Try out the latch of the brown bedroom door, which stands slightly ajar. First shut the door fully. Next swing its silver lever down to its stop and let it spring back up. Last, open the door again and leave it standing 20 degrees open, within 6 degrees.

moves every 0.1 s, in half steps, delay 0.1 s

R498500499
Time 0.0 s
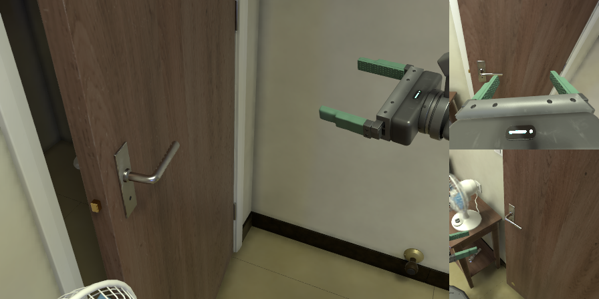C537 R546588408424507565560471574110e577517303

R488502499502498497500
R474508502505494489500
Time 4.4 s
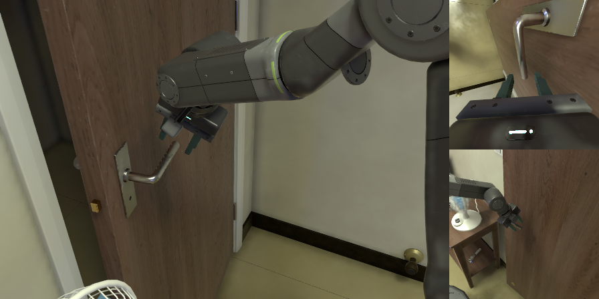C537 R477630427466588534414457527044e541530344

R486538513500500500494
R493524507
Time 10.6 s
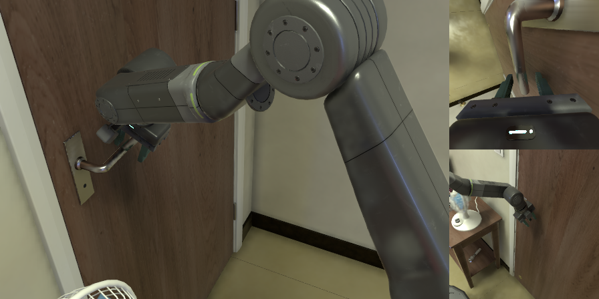C537 R454638436471588538419456538048e524542352

hold
hold
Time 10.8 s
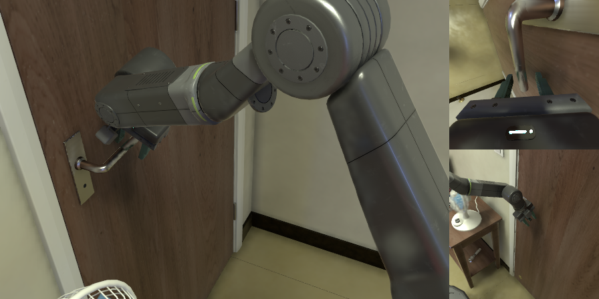C537 R454638437471588539418456538048e524542352

R502498497500500500460
R502498497500500500460
R503498499500500500460
hold
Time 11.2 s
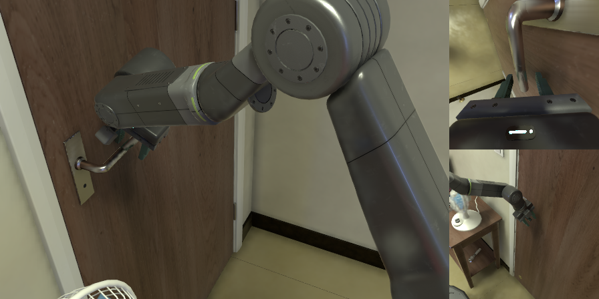C537 R454638437471588539418456538048e524542352

hold
R501498498500500500467
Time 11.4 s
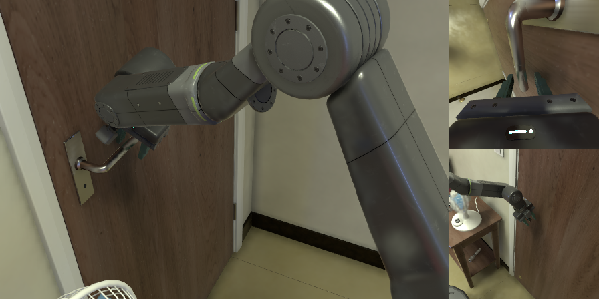C537 R454638437471588539418457538023e524542352

hold
R502498497
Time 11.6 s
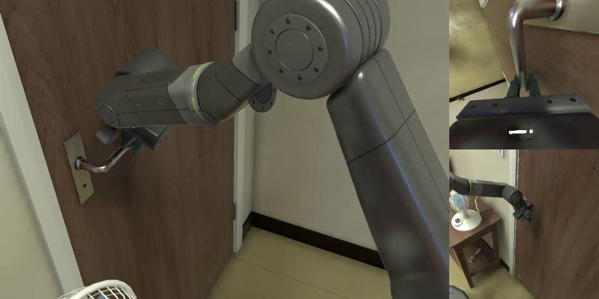C537 R454638437471588539418457537016e524542352

R502500497497502501500
R502510494489502505500
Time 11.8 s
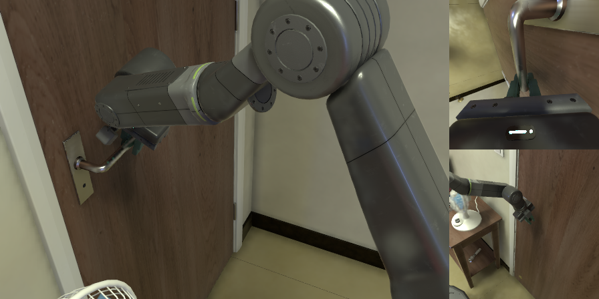C537 R454638437471587539418456537016e524542352

R500522490480502508500
R497536486469504513500
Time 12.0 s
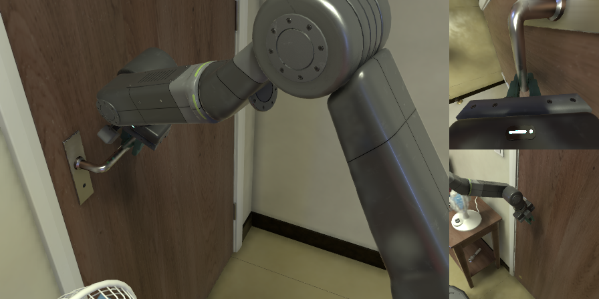C537 R454639436468589534419456539016e524543354

R495544482463504515500
R493548478460504516500
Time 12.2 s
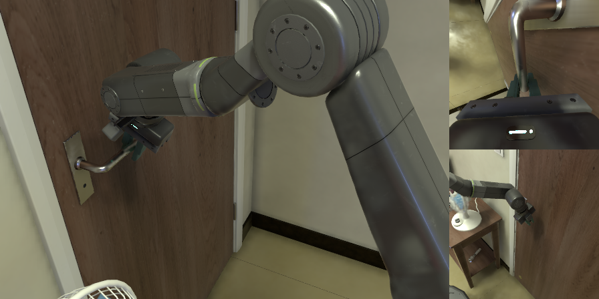C537 R453643435462590523421456544016e524544357

R491546474461504514500
R489546470463504515500
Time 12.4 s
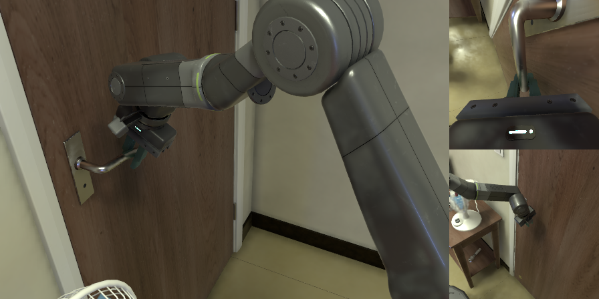C537 R452646433457590510424458549016e524547361

R487544466461504514500
R491540464465504512500
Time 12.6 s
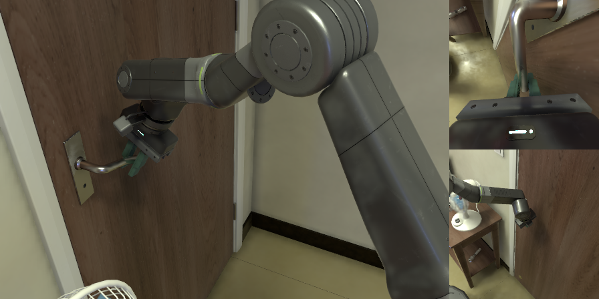C537 R451650431451587499427460555016e524549365

R496536463469502510500
R509528465479500505500
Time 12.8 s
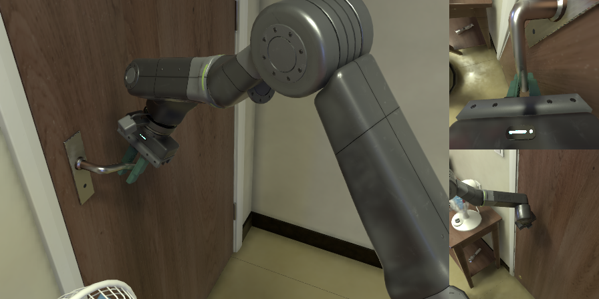C537 R451652428447584490429462559016e525551367

R523518470490498500500
R540510474501494496500
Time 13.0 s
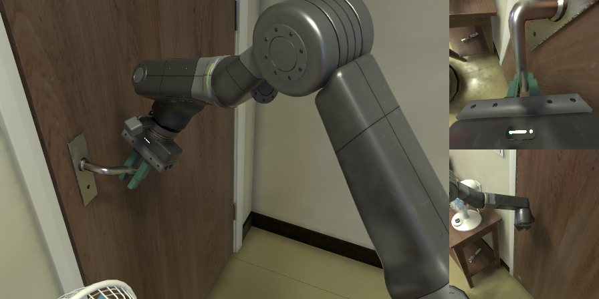C537 R453653426446583487428463559016e526551368

R554504479508492491500
R571494486518490488500
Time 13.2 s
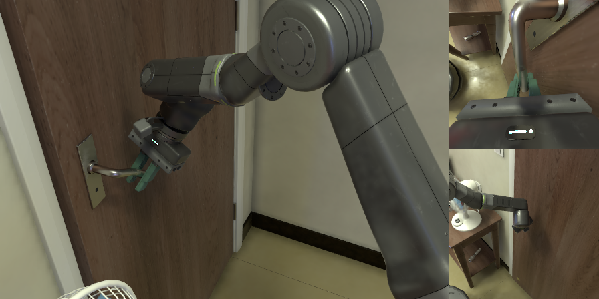C537 R459652425448585488426462555016e529548366

R583488489525488488500
R592482490528486488500
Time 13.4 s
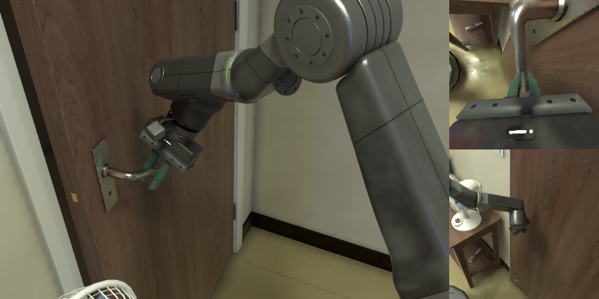C537 R467650425451587495422459548016e533543363

R595480493528486488500
R595478495528486488500
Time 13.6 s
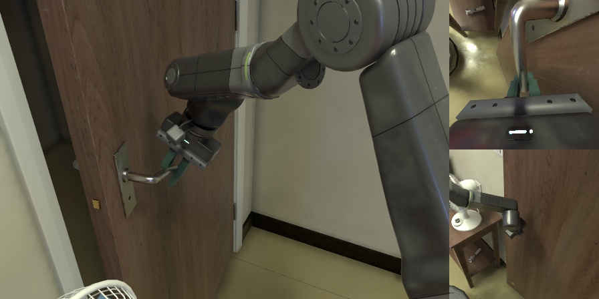C537 R477648425455589503418457538016e538537358

R593476496527486489500
R587476497524486490500
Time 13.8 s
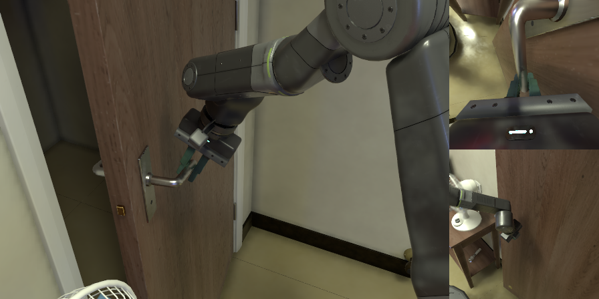C537 R486645425457590510415456528016e544533354

R580478500522488493500
R569480499519492494500
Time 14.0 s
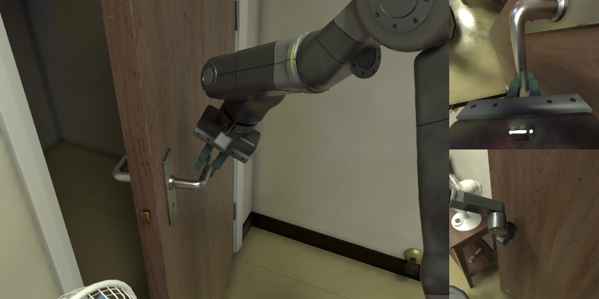C537 R495642425458589516412456519016e549529350

R558480501518494495500
R542484500515496496500
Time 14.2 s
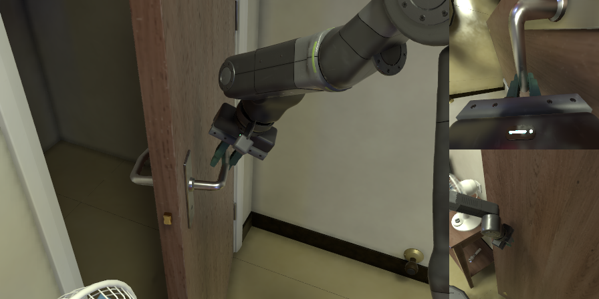C537 R501640425458588522411455512016e553527347

R532486500511498495500
R520492499505500496500
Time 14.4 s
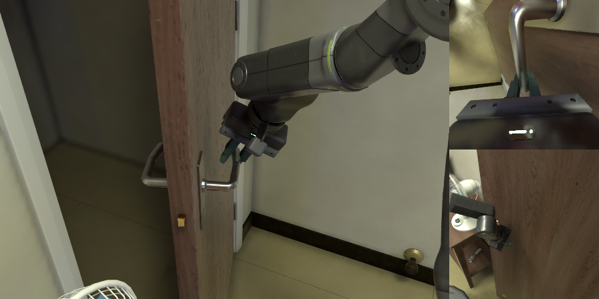C537 R504638426459587526411456507016e555526345

R510494500501502498500
hold
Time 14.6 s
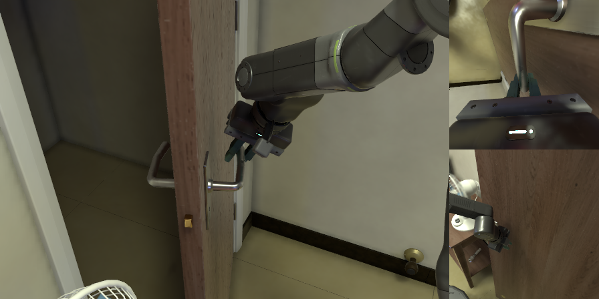C537 R506638426459587526410456506016e555525344

R501496498
hold
hold
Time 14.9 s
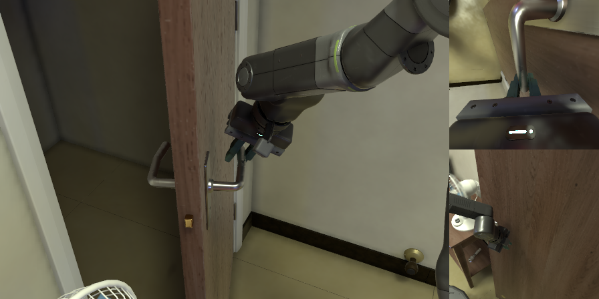C537 R505638426459587526410456506016e555525344

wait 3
R501494498
hold
hold
R503494499498504499530
hold
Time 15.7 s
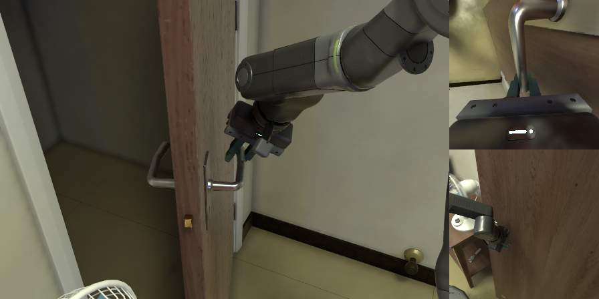C537 R505638426459587527410456506016e555525344

hold
hold
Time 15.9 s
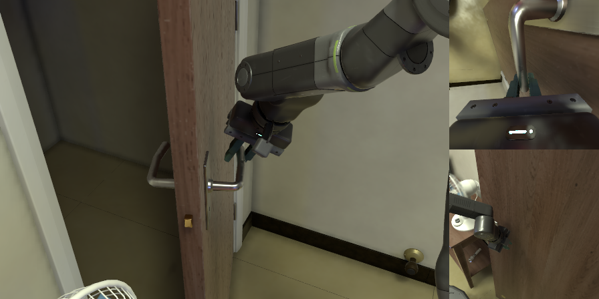C537 R506637426459587527410456507039e556525344

hold
hold
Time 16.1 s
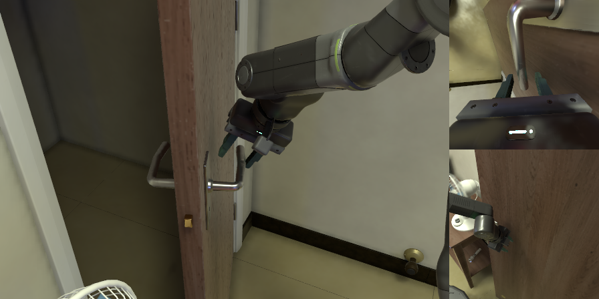C537 R506637426460588527410456508046e556525344

R505494493
R510478490
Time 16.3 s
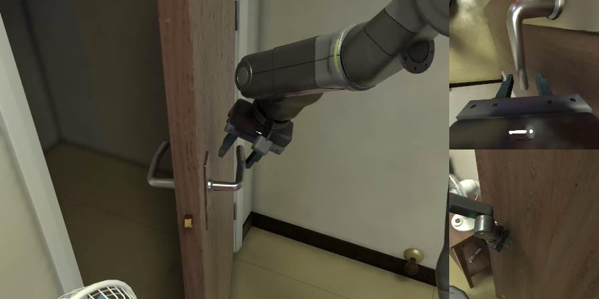C537 R506637426460588526410457508046e556525343

R520456485
R532436478
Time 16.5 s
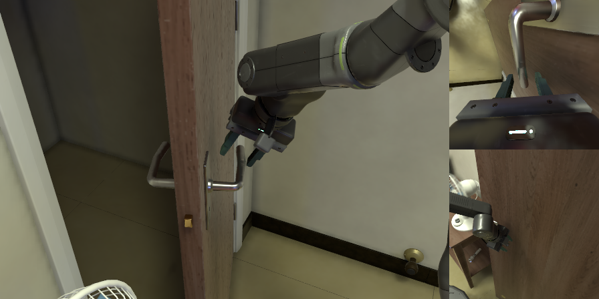C537 R508633424460588526410457508046e558523340

R547424474502500501524
R563422473
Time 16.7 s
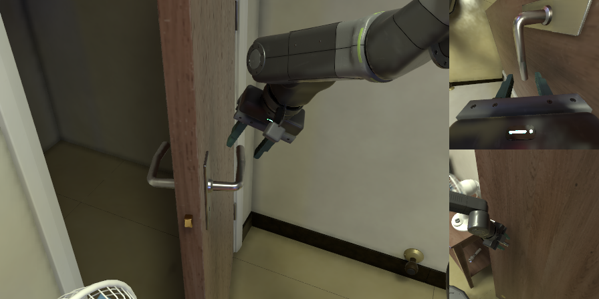C537 R512625422460587527410456508046e564521334

R573430472500500500540
R575442476498500499540
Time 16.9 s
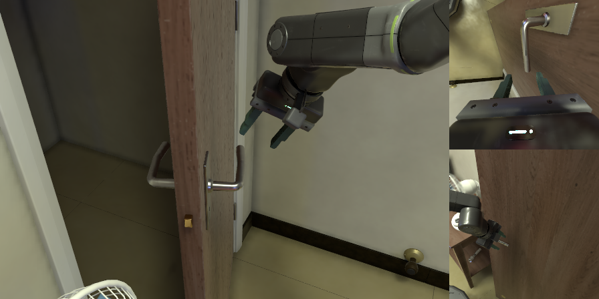C537 R520617419459587527411456508073e569519326

R564458481498500499537
R545474487
